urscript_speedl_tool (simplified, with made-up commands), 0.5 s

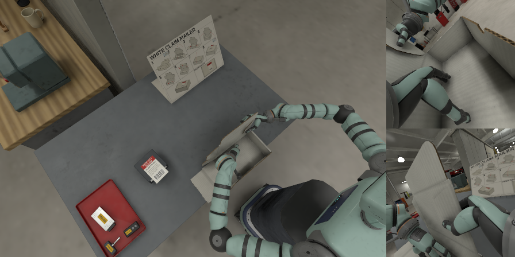R 251 940 355, -58 31 -75, -81 -13 57, 6, tips 14 33 102, 16 52 104, 4 51 102. L 207 1074 259, 1 100 3, -53 3 -85, 81, tips 13 9 102, 18 -89 104, 3 -89 105. Base. Camera 1887, 0 93 36, 100 0 0

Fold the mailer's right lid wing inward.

right: speedl(in_tool([0.000, -0.027, -0.023, 0.00, 0.00, 0.00]), a=5)
right: rq_move(192)
right: set_thumb([-0.001, -0.027, 0.004])
right: set_index([-0.004, 0.023, 0.003])
right: set_middle([0.000, 0.015, 0.003])
left: speedl(in_tool([-0.001, 0.002, 0.000, 0.00, 0.00, 0.00]), a=5)
left: rq_move(34)
left: set_thumb([0.000, 0.000, 0.000])
left: set_index([0.000, 0.000, 0.000])
left: set_middle([0.002, -0.003, 0.000])
set_base([0.000, 0.000, 0.000])
